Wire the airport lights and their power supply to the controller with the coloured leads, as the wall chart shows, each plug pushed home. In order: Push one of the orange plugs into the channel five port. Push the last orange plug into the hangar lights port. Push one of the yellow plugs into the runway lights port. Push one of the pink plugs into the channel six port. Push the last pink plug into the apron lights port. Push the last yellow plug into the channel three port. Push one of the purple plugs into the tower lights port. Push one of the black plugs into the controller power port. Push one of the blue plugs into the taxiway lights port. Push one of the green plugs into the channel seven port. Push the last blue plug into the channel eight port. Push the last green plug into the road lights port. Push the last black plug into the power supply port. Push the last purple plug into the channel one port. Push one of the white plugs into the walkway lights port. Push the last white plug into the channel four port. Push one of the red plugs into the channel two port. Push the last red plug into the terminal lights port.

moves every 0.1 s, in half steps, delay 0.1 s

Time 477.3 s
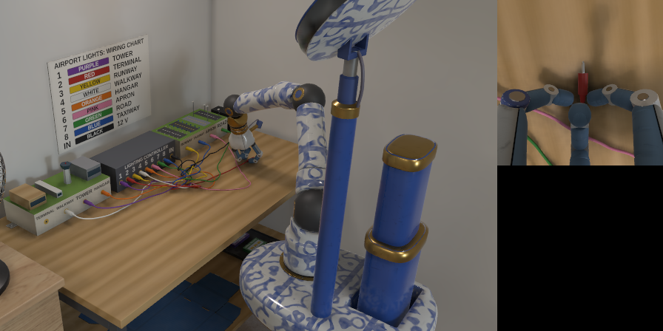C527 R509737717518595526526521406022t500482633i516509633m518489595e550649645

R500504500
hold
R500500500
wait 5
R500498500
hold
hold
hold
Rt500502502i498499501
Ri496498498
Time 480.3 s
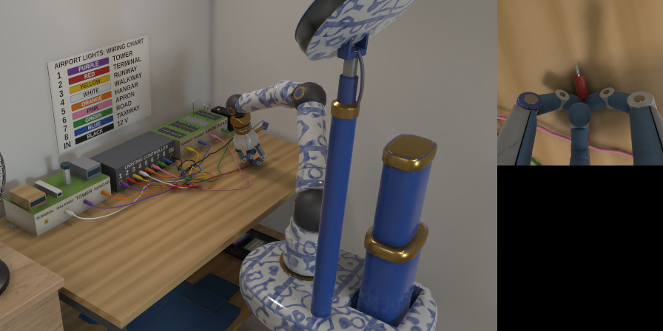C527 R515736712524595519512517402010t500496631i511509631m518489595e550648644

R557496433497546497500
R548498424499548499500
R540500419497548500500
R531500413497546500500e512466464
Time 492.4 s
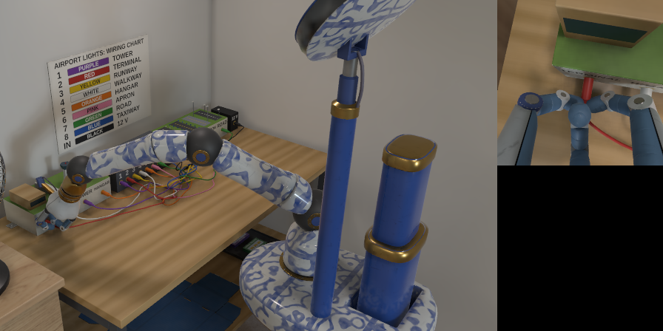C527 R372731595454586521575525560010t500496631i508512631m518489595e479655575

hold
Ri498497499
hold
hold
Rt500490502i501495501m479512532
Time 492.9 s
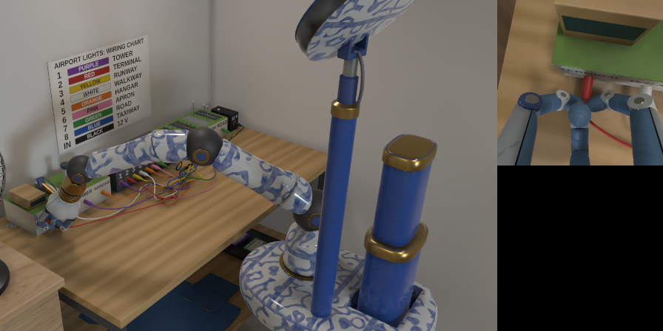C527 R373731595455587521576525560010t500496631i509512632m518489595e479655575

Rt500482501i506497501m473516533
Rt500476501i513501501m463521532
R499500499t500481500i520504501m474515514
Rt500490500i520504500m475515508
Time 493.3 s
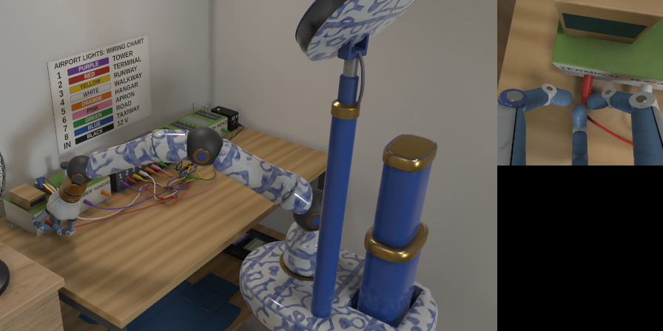C527 R373731595455587521576525560018t500477632i514512632m492504627e479655575

Rt500497501i518502500m481512504
R506490497i502501500m492505502
R517474488t500501500i496500500m499500500
R531456477501500501500i493500500m503498499
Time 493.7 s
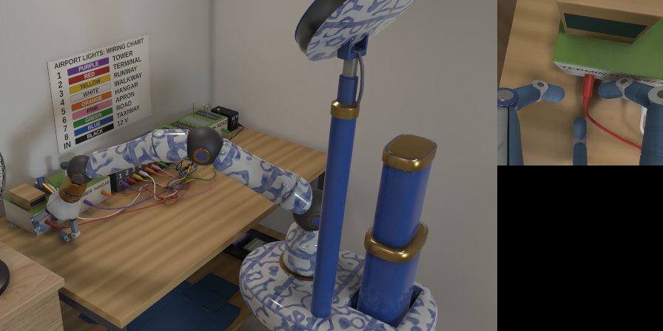C527 R373730595455587521576525560048t500471633i530515632m472516633e480654575

R545444468504500504500
R556438462504500507500m502499500
R561438457504500510500
R560442458504502510500
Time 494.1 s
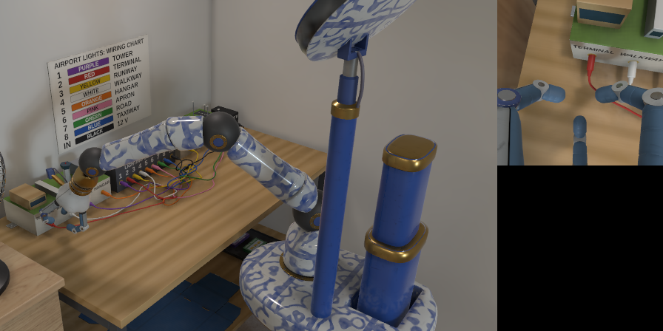C527 R383719588451584522574528561042t500471633i525515632m475514632e489642570

R553448462506502508500
R546458470504500507500
R538468475504500504500e545474474
R525476483503502503500e531484474
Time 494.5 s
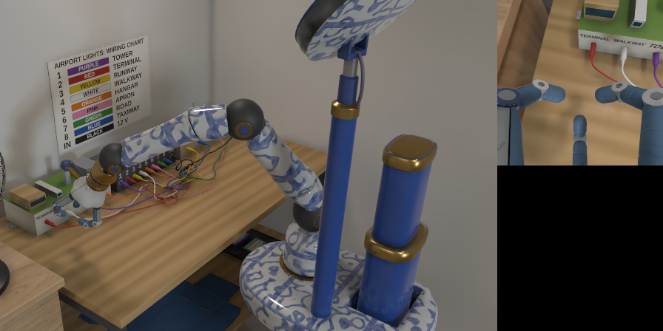C527 R393709580445580525572531562041t500471633i525515632m475514633e503631564

hold
R501496499
hold
hold
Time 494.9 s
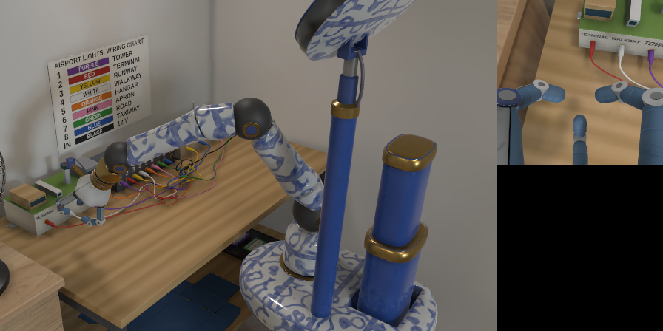C527 R396707578444579526573531561041t500471633i525515632m476514633e507629560

hold
hold
hold
hold
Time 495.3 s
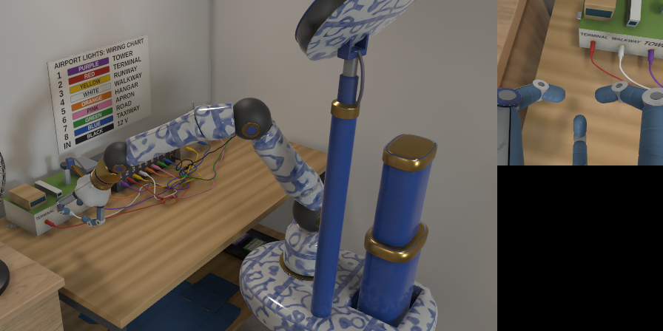C527 R396706578445579526573531561041t500471633i525515632m476514633e507629560

hold
hold
hold
hold
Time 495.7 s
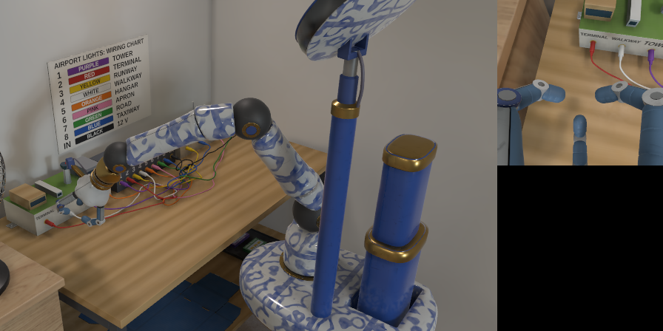C527 R396707578445579526573531561041t500471633i525515632m476514633e507629560

done
